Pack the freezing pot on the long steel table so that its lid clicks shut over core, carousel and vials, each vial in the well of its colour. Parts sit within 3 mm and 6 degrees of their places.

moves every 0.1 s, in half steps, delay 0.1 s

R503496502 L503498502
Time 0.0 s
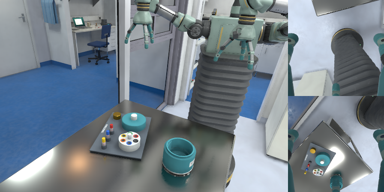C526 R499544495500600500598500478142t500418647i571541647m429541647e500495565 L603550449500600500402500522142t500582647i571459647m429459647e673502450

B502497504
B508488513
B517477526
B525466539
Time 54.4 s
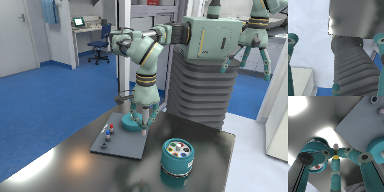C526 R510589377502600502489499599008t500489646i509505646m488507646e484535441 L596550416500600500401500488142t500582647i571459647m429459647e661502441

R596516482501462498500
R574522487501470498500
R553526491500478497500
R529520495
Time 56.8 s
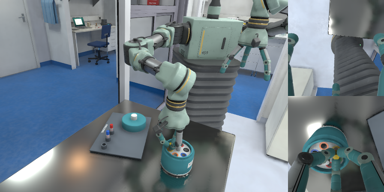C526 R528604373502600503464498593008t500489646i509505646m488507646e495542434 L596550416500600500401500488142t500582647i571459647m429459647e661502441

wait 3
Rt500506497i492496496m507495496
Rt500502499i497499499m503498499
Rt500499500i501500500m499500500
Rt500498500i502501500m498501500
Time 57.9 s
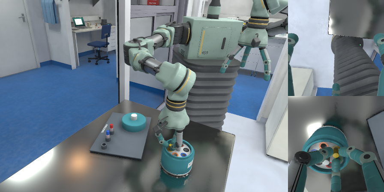C526 R528604373502600503464498593017t500485646i513507647m484509646e495542434 L596550416500600500401500488142t500582647i571459647m429459647e661502441

hold
hold
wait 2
R496480505t500491500i508505500m492504500
R487464510
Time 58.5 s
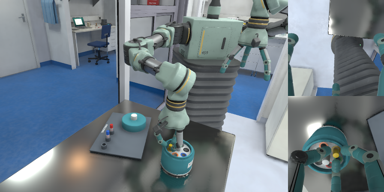C526 R528603373502600503464498593026t500479646i518510647m482511646e495542434 L596550416500600500401500488142t500582647i571459647m429459647e661502441

R461456520t500493500
R435464533499500502500
R408472545
R395482552499500502500
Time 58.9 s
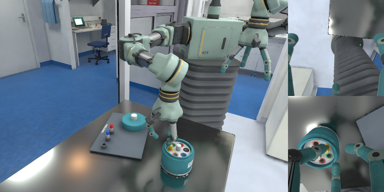C526 R521598376502600503464498593040t500472646i524514647m476514646e490539437 L596550416500600500401500488142t500582647i571459647m429459647e661502441

R386488553497500500500
R386492553
R388496554499500502500
R388500554
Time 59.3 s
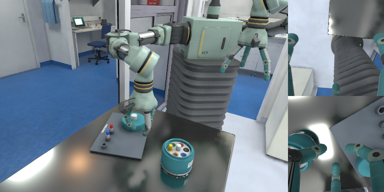C526 R499596386501600501464499593041t500472646i524514647m476514646e473537452 L596550416500600500401500488142t500582647i571459647m429459647e661502441

R388504554499500502500
R392510552499500502500
R400518548
R415526542499500502500
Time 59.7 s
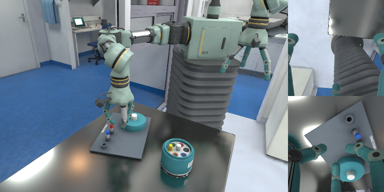C526 R480598395501600501464500593041t500472646i524514647m476514646e464537463 L596550416500600500401500488142t500582647i571459647m429459647e661502441

R439534531
R461538520
R481528511
R493514505
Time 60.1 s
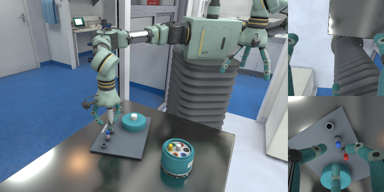C526 R471604399500600500464500593041t500472646i524514647m476514646e461538468 L596550416500600500401500488142t500582647i571459647m429459647e661502441

R500502503
hold
hold
hold
R502508504499500502500t500504500i496497500m504498500e504496495
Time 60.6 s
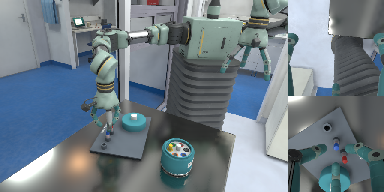C526 R470605399500600500464500593041t500472646i524514647m476514646e461539469 L596550416500600500401500488142t500582647i571459647m429459647e661502441

R502520504e505502494
R502530504t500504500i496497500m504498500
R502532504t500504500i495498500m504498500
R503524502t500504500i495498500m504498500
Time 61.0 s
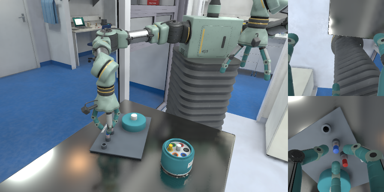C526 R470610399500600500464500593030t500477646i520511647m480512646e461539468 L596550416500600500401500488142t500582647i571459647m429459647e662502440

R503514502499500502500t500504500i495498500m504498500
Rt500504500i495497500m504498500
Rt500504500i496497500m504498500
Rt500504500i495497500m504498500
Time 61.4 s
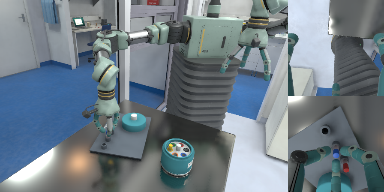C526 R470613399499600500464500593020t500482646i515509647m484509646e461540468 L596550416500600500401500488142t500582647i571459647m429459647e662502441

Rt500504500i495497500m504497500
Rt500504500i495497500m504497500
Rt500504500i495497500m504497500
Rt500501500i498499499m501499500
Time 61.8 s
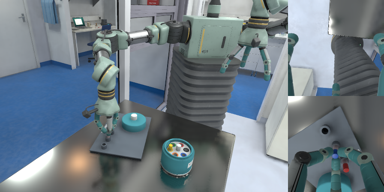C526 R470612399499600500464500593011t500486647i510506647m488507647e461540468 L596550416500600500401500488142t500582647i571459647m429459647e662502441

Rt500503498i494497496m505497497
R502488501t500507496i490494493m509495494
R502478501t500509496i489493493m511494493
R502464501t500508496
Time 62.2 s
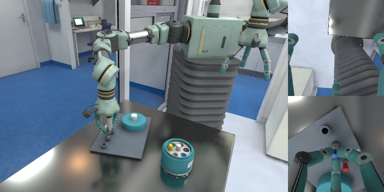C526 R470611399499600500464500593008t500487646i509505646m489506646e461540468 L596550416500600500401500488142t500582647i571459647m429459647e662502441

R502456504
R502462504
R502476504
hold
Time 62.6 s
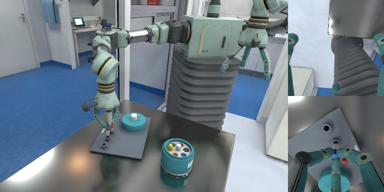C526 R470606399499600500464500593008t500487646i509505646m489506646e460538469 L596550416500600500401500488142t500582647i571459647m429459647e662502441

R502494501
hold
hold
hold
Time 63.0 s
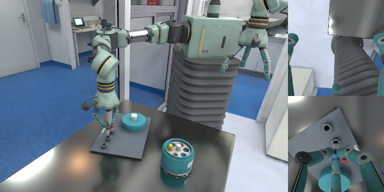C526 R470605399499600500464500593008t500487646i509505646m489506646e460538469 L596550416500600500401500488142t500582647i571459647m429459647e662502441

R506470502
R513444500
R534422489
R560420476
R588432463500500497500
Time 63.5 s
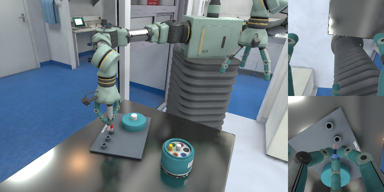C526 R472598398499600499464500593008t500487646i509505646m489506646e461535468 L596550416500600500401500488142t500582647i571459647m429459647e662502441

R605450455
R614468453
R618480451498498499500
R618488451
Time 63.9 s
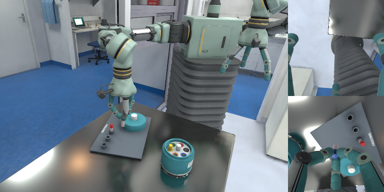C526 R491589389500600499464501593008t500487646i509505646m489506646e469533455 L596550416500600500401500488142t500582647i571459647m429459647e662502441

R618492451
R618496451500500497500
R618498451
R618502451
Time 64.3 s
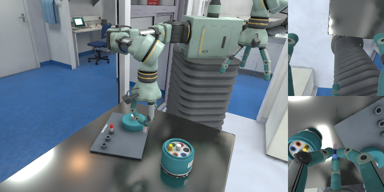C526 R508588381501600499464501593008t500487646i509505646m489506646e478533446 L596550416500600500401500488142t500582647i571459647m429459647e661502441

R615506451497498498500
R606510457
R594514462
R574522472498500499500
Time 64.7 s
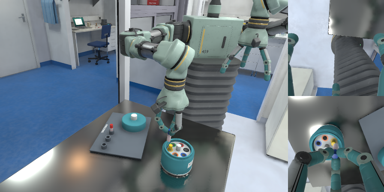C526 R530590371503600498463502593008t500487646i509505646m489506646e496534433 L596550416500600500401500488142t500582647i571459647m429459647e661502441

R553526481
R530522491
R514512498
hold
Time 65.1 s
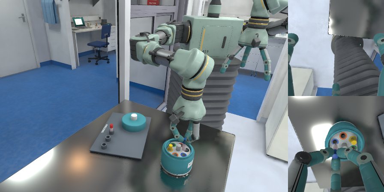C526 R539594368503600498463503593008t500487646i509505646m489506646e502536430 L596550416500600500401500488142t500582647i571459647m429459647e661502440

hold
hold
hold
R500506503
R499514504t500508496i490494494m509494495
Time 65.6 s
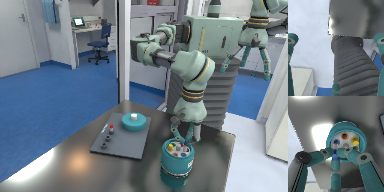C526 R539594367503600498463503593008t500487646i509505646m489506646e502537430 L596550416500600500401500488142t500582647i571459647m429459647e661502441

R499520504
R501518506
R502518504
R503516502
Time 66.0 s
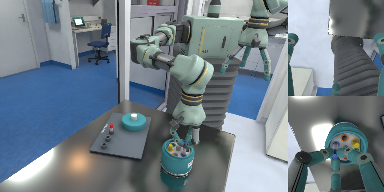C526 R539598367503600498463503593008t500487646i509505646m489506646e502539430 L596550416500600500401500488142t500582647i571459647m429459647e661502441

R503518502
R502520504
R502520504
R502516504
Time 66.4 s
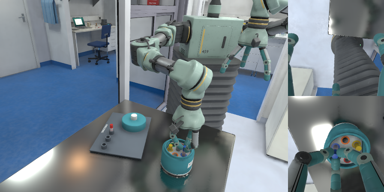C526 R539602368503600498463503593008t500487646i509505646m489506646e502542431 L596550416500600500401500488142t500582647i571459647m429459647e661502440

hold
R502502504
hold
hold
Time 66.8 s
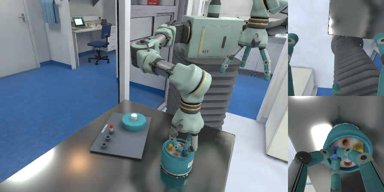C526 R539604368503600498463503593008t500487646i509505646m489506646e502542431 L596550416500600500401500488142t500582647i571459647m429459647e661502440

hold
Rt500506497i493495496m507496496
Rt500502499i497498499m502499499
Rt500499500i501500500m499500500
Rt500498500i502501500m498501500
Rt500497500i503502500m497501500
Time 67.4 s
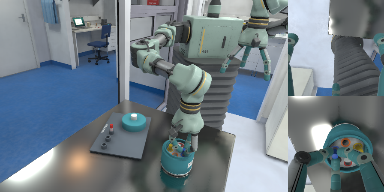C526 R539604368503600498463503593011t500485646i510505647m488507646e502543431 L596550416500600500401500488142t500582647i571459647m429459647e661502440

Rt500496500i504502500m497502500
Ri506504500m497502500
Rm498502500
hold
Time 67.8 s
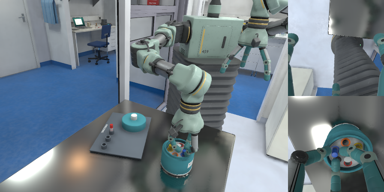C526 R539604368503600498463503593020t500481646i515508647m485508646e502542431 L596550416500600500401500488142t500582647i571459647m429459647e661502440

Rm499501500
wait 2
R498478506t500491500i507504500m492504500
R488462511i508504500m492505500
R463454527t500493500
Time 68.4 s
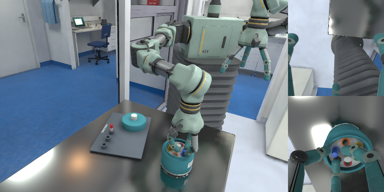C526 R538603368503600498463503593031t500476646i520512647m480511646e501541431 L596550416500600500401500488142t500582647i571459647m429459647e661502440

R434462544502500501500i503502500
R410474561
R396482570502500501500
R391488572
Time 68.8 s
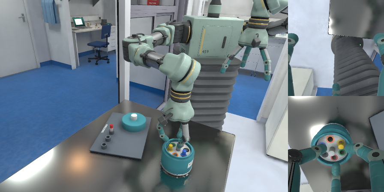C526 R529597374503600498463503593040t500472646i524514647m476514646e491538436 L596550416500600500401500488142t500582647i571459647m429459647e661502440

R390492574
R391494572502500501500
R391496572
R390498574503500502500
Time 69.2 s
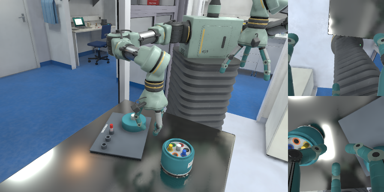C526 R510596386502600498463502593041t500472646i524514647m475514646e475537449 L596550416500600500401500488142t500582647i571459647m429459647e661502441

R390500574
R390504574
R393510571
R402518565500500503500
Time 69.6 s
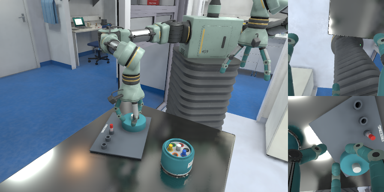C526 R488597400501600499463501593041t500472646i524514647m475514646e461536468 L596550416500600500401500488142t500582647i571459647m429459647e662502441

R417526556
R441534542
R460538527502500501500
R480530515
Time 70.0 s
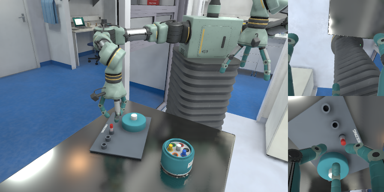C526 R475601408500600499463501593041t500472646i524514647m475514646e456536477 L596550416500600500401500488142t500582647i571459647m429459647e662502441

hold
hold
R503498502
hold
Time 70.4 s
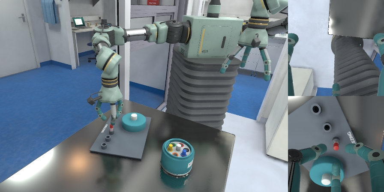C526 R472605410500600500463500593041t500472646i524514647m475514646e456537478 L596550416500600500401500488142t500582647i571459647m429459647e662502441

hold
R502508501t500505500i495497500m504498500
R502520501
R500530503499500502500t500505500i495497500m504498500
R502530504t500505500i495497500m504498500
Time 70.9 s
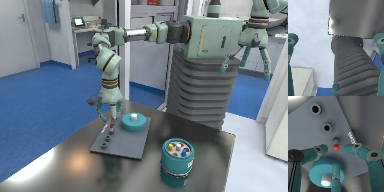C526 R472608410500600500463500593033t500476646i521512647m478513646e456538478 L596550416500600500401500488142t500582647i571459647m429459647e662502441

R502524504t500505500i495497500m504498500
R503516502t500505500i495497500m504497500
Rt500505500i495497499m504497500
Rt500505500i495497499m504497500
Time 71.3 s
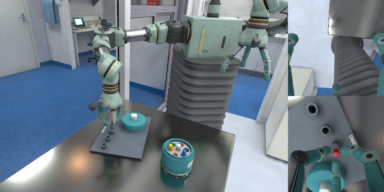C526 R472612410500600500463500593022t500482646i516509647m482511646e456539478 L596550416500600500401500488142t500582647i571459647m429459647e662502441

Rt500505500i495497500m504498500
Rt500505500m504498500
Rt500505500i496498500m504498500
Rt500500499i499499499m501499499
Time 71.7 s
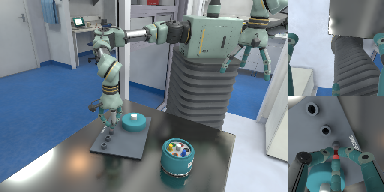C526 R472613410500600500463500593011t500488647i511506647m487508647e456539478 L596550416500600500401500488142t500582647i571459647m429459647e662502441

Rt500503498i494496497m505497497
R500496503t500507496i490494494m509495495
R500488503t500509496i489494493m511494494
R500478503
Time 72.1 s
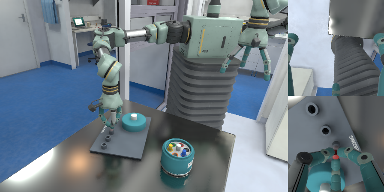C526 R472613410500600500463500593009t500488646i509505647m488507646e456539478 L596550416500600500401500488142t500582647i571459647m429459647e662502441

R503464502
R503456502
R503462502
R502474501
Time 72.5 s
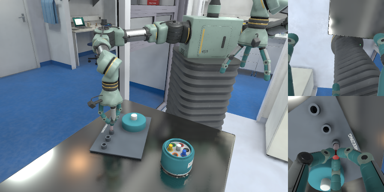C526 R472608410500600500463500593008t500489646i509505646m488507646e456537478 L596550416500600500401500488142t500582647i571459647m429459647e662502441

hold
hold
hold
hold
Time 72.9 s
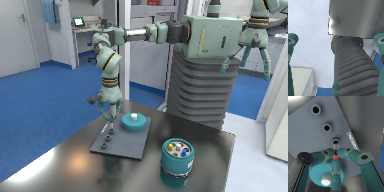C526 R472605410500600500463500593008t500489646i509505646m488507646e456537478 L596550416500600500401500488142t500582647i571459647m429459647e662502441

R506472502
R513446500
R534424489
R557422476501500498500
R584432465
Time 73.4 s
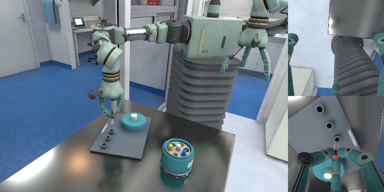C526 R474599409500600500463500593008t500489646i509505646m488507646e456535478 L596550416500600500401500488142t500582647i571459647m429459647e662502441

R599448456
R611466453501500498500
R614480450
R615490451502500497500
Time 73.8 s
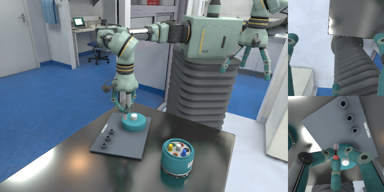C526 R492589401501600500463500593008t500489646i509505646m488507646e464534463 L596550416500600500401500488142t500582647i571459647m429459647e662502440

R615494451
R615496451501500496500
R615498451
R615500451
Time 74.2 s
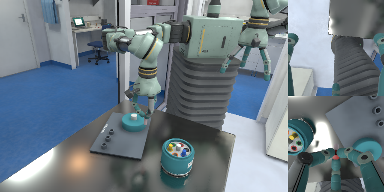C526 R512588391502600502463499593008t500489646i509505646m488507646e475535449 L596550416500600500401500488142t500582647i571459647m429459647e661502440

R614504453500500497500
R603510457
R591516463500500497500
R568522472
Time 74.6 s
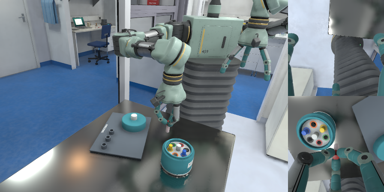C526 R528589384504600502463500593008t500489646i509505646m488507646e485536440 L596550416500600500401500488142t500582647i571459647m429459647e661502441

R551526481
R527522491498500499500
hold
R504502501
